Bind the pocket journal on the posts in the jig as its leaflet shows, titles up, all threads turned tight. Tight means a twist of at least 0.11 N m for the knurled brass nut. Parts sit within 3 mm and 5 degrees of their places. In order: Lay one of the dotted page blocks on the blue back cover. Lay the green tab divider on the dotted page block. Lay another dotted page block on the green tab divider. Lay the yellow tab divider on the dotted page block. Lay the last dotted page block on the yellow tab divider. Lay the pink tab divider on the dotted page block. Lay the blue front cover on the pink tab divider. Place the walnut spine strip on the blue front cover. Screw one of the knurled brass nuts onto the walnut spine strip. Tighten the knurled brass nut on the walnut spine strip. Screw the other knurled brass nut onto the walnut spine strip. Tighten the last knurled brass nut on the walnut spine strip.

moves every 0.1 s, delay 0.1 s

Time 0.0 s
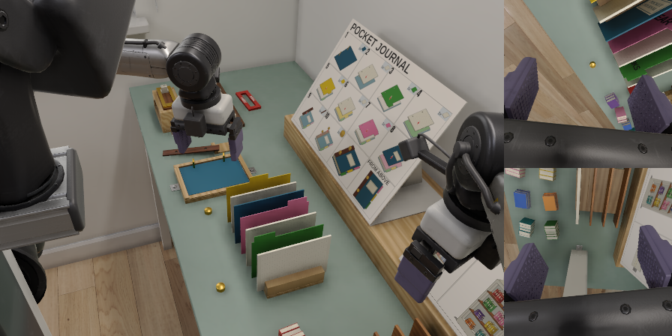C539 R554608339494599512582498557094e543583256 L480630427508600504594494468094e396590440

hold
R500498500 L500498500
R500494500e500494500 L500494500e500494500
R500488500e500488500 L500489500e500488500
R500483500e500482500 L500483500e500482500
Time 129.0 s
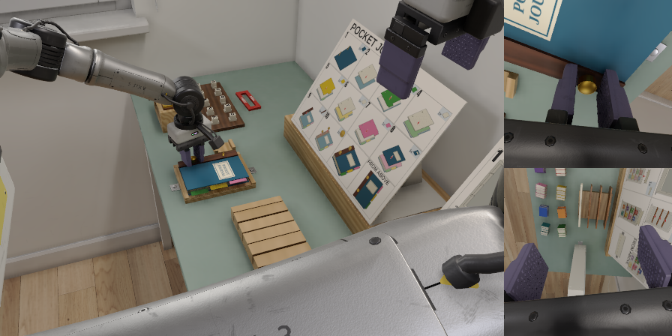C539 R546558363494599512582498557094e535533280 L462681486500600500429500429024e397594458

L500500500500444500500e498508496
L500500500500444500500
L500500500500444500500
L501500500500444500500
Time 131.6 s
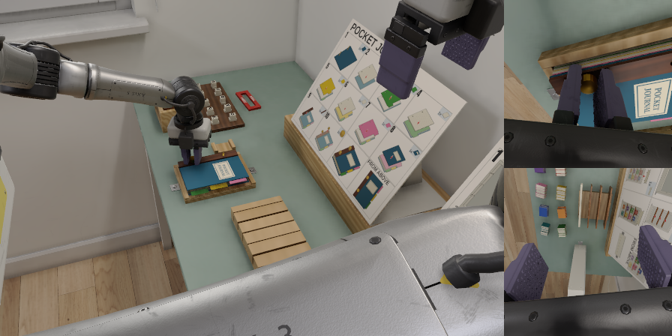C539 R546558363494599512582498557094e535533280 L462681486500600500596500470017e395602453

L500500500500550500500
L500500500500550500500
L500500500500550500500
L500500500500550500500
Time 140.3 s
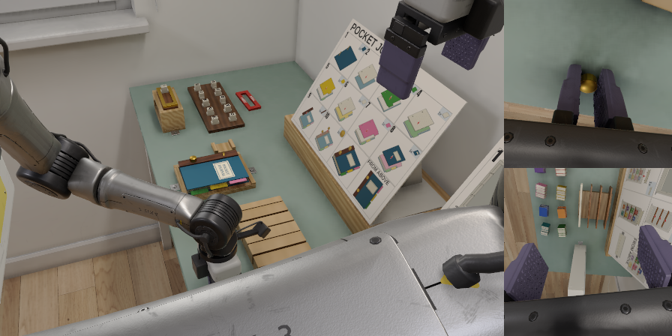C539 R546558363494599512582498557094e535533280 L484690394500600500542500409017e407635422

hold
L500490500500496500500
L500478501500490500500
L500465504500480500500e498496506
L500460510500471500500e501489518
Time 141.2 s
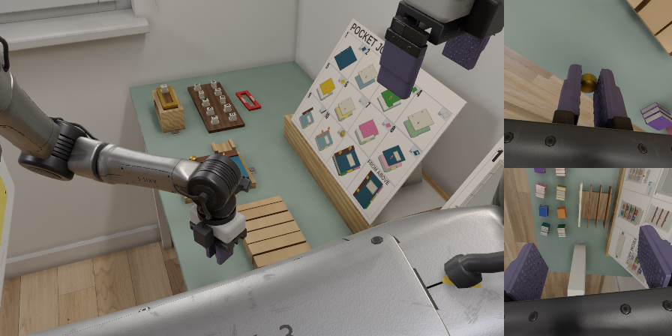C539 R546558363494599512582498557094e535533280 L483674408500600500585500447017e404629430

L498501558500465500500
L498500559500465500500
L498500559501465500500
L498500557500465500500
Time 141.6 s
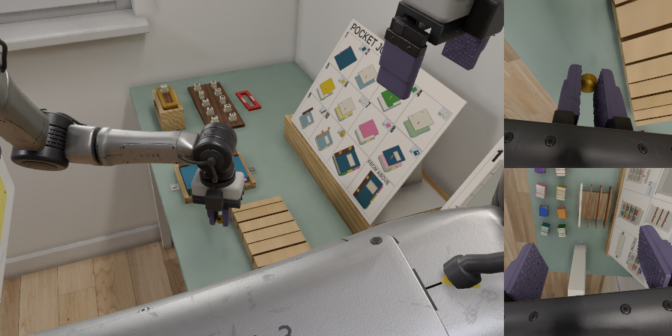C539 R546558363494599512582498557094e535533280 L483674431500600499600500495017e401627432

L499500557500465500500
L499500558501465500500
L499500558501465501500e514500502
L498500558500465501500e517500503
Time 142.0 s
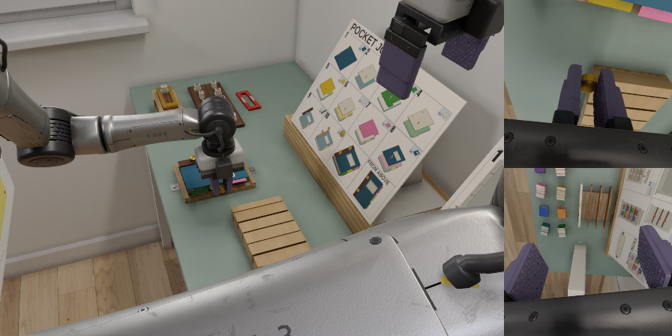C539 R546558363494599512582498557094e535533280 L482674455500600500590500544017e404626433

L499500558500465500500e521497505
L499500558501465500500e521490513
L499499555501466500500e521484517
L499500551501469500500e523485516
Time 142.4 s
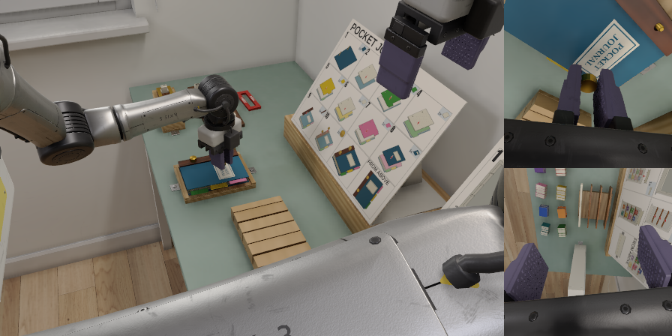C539 R546558363494599512582498557094e535533280 L481674479500600499558500582017e412623438

L499504537501475500500
L500509520501482501500
L500508507
L501503502500497500500
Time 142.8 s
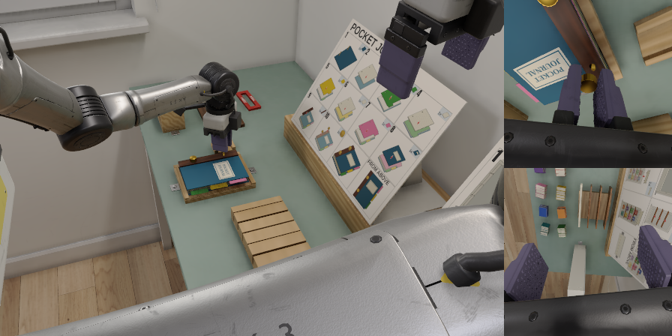C539 R546558363494599512582498557094e535533280 L481676492500600500528500596017e419620440

hold
L501500500500500500500
hold
hold
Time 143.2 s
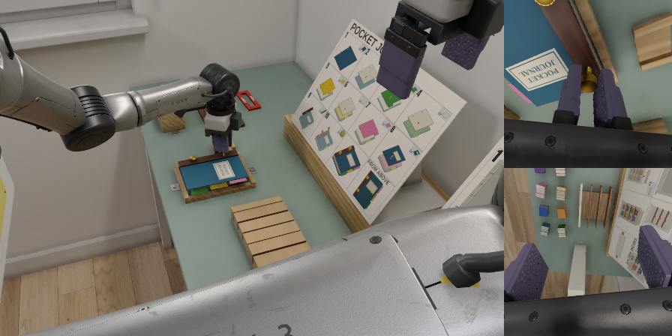C539 R546558363494599512582498557094e535533280 L481676492500600500527500596017e419620440

L500499500
hold
hold
hold
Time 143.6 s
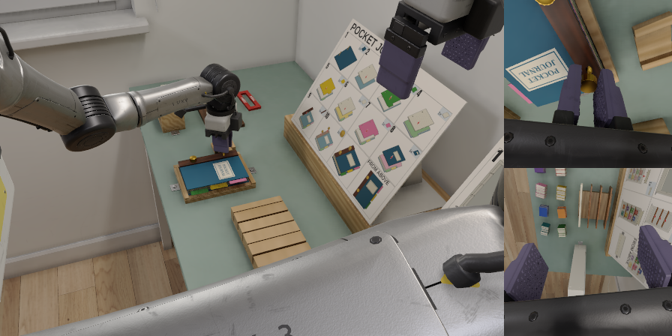C539 R546558363494599512582498557094e535533280 L481676492500600500528500596017e419620440

L500506501
L500511501
L501511500
L500507500
L500504500
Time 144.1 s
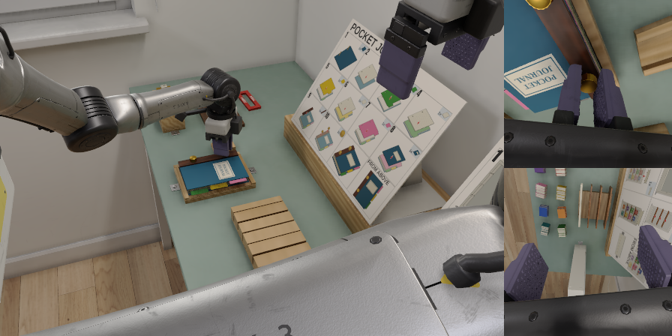C539 R546558363494599512582498557094e535533280 L481679492500600500527500596017e420621439

hold
hold
L499502499500522500500
L499502499500545500500
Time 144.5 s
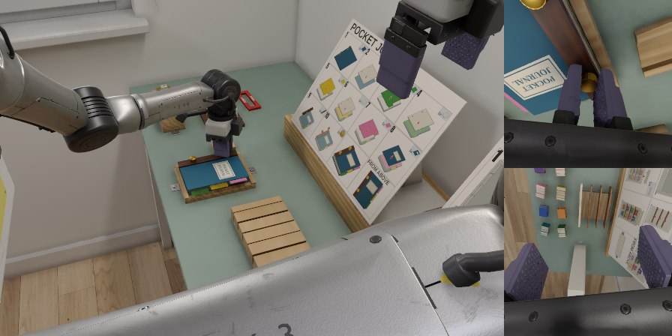C539 R546558363494599512582498557094e535533280 L481680492500600500529500596016e420620440

L499502499500556500500
L499502499500557500500e495492509
L499502500500557500500
L499502500500558500500
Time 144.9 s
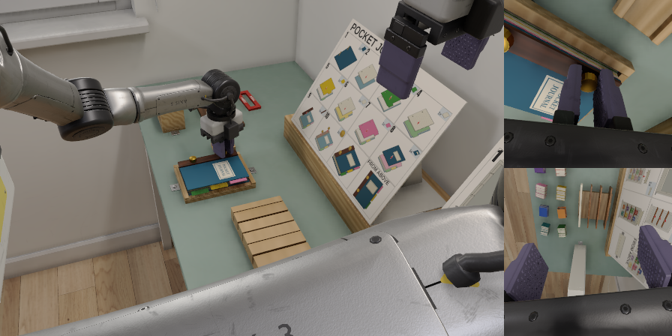C539 R546558363494599512582498557094e535533280 L481680492500600500587500549016e418616444

L500501500500558500500
L500501500500557500500
L500501500500557500500e498493506
L500502500500557500500
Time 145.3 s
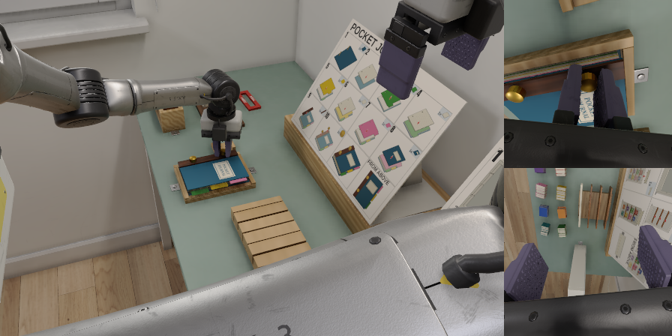C539 R546558363494599512582498557094e535533280 L481680492500600500596500471016e416612447

L500501500500557500500
L500501500500558499500
L500501500500558499500
L500501500500557500500
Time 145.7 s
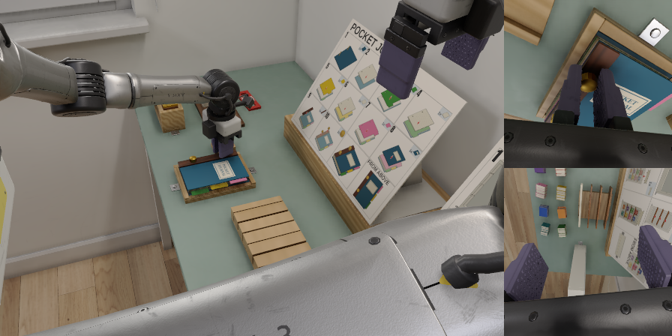C539 R546558363494599512582498557094e535533280 L481680492500600500545500411016e415609450

L500501500500557500500e501495503
L500501499500557500500
L501501499500557500500
L501502499500556500500
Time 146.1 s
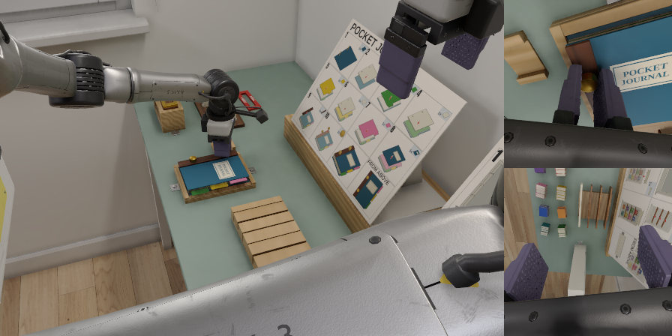C539 R546558363494599512582498557094e535533280 L481680493500600500467500406016e416606452

L500501499500556500500
L500501499500557500500
L500502499500557500500
L500501499500557500500e501498502
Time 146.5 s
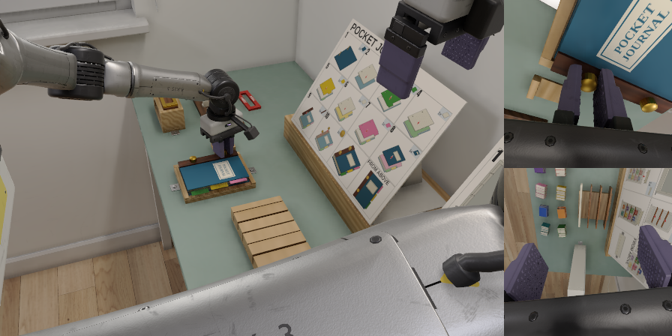C539 R546558363494599512582498557094e535533280 L481680493500600500410500457016e416603454

L500501499500557500500
L500501499500557500500
L500501499500557500500
L500502499500553500510
